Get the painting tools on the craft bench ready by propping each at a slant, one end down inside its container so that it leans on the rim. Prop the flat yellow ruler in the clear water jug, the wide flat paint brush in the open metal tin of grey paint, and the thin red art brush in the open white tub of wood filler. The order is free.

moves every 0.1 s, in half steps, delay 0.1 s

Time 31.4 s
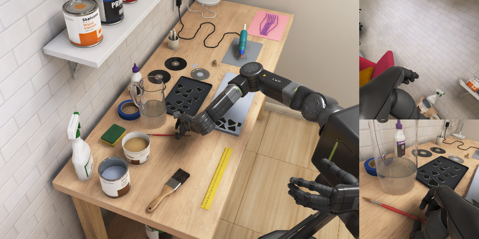C545 R501790513453588500502500600013t517527606i518566607m506543574r490540566l478539560e579735539 L579672375440521577580511559096t515512623i521394624m504394625r487393622l472396602e632719296

R502530499
R502524499
hold
R502504499
R502504499502500499500
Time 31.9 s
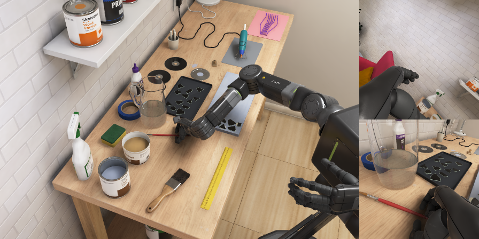C545 R501795513452588500502500600013t518528606i518566607m506543574r490540566l478539560e579737539 L579672375440521577580511559096t515512623i521394624m504394625r487393622l472396602e632719296

hold
hold
Rt500504501i500496501
hold
Ri500495500
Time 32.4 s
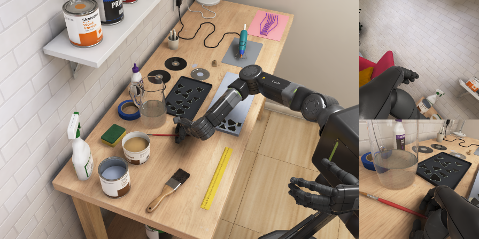C545 R501795513453588501502500600009t518530606i518564608m506543574r490540566l478539560e578737539 L579672375440521577580511559096t515512623i521394624m504394625r487393622l472396602e632719296

Rt499503500i500495500
Ri500495500
Rt499502500i500495500
Rt499503500i500495500
Rt499503500i500495500
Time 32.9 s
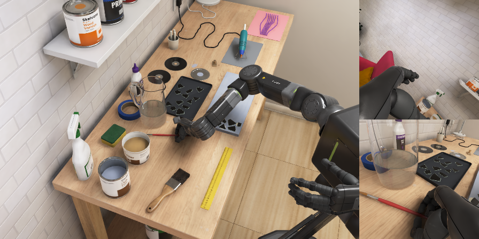C545 R501795513453588501502500600002t518534606i518557608m506543574r490540566l478539560e578737538 L579672375440521577580511559096t515512623i521394624m504394625r487393622l472396602e632719296

Rt499503500i500495500
Rt499503500i500496500
Rt499503500i500497500
Rt499503500i500500501
Rt499500499i500498499
